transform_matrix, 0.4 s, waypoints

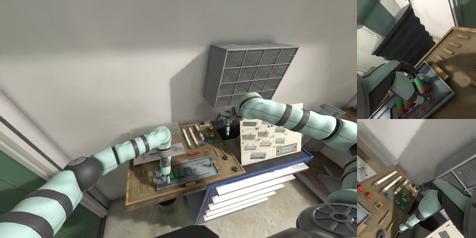R 449 -337 1188, 0 0 -100, 100 0 0, 81, tips 13 -10 103, 20 89 104, 5 90 105. L 366 -31 1013, 7 1 -100, 100 0 7, 52, tips 12 -7 104, 20 -71 105, 6 -72 105. Base. Head -14 38. Camera 78 -24 1581, 76 -19 -62, -24 -97 0
right matrix: 0.001 1.000 -0.002 0.449 1.000 -0.001 0.002 -0.337 0.002 -0.002 -1.000 1.188; gripper: 0.081; thumb: 0.013 -0.010 0.103; index: 0.020 0.089 0.104; middle: 0.005 0.090 0.105
left matrix: -0.004 0.997 0.073 0.366 1.000 0.004 0.005 -0.031 0.005 0.073 -0.997 1.013; gripper: 0.052; thumb: 0.012 -0.007 0.104; index: 0.020 -0.071 0.105; middle: 0.006 -0.072 0.105
base: 0.000 0.000 0.000
head: -0.247 0.664

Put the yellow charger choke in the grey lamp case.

right matrix: 0.001 1.000 -0.003 0.449 1.000 -0.001 0.002 -0.337 0.002 -0.003 -1.000 1.187
left matrix: -0.004 0.997 0.073 0.366 1.000 0.004 0.005 -0.031 0.005 0.073 -0.997 1.019; thumb: 0.013 -0.007 0.104; index: 0.020 -0.072 0.105; middle: 0.005 -0.072 0.105
